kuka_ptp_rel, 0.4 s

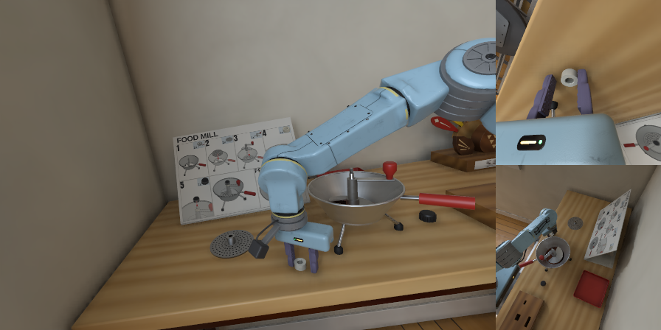R joints -26 50 56 87 -66 78 103, 363 482 13, 1 1 -100, 56 83 1, 36. Torso joints 416. Camera -30 531 338, 96 3 -26, -2 -99 -17

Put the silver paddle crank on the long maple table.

PTP_REL {A1 -0.42, A2 -0.96, A3 -0.13, A4 -1.97, A5 0.81, A6 2.33, A7 -1.86}
GRIP(35.8)
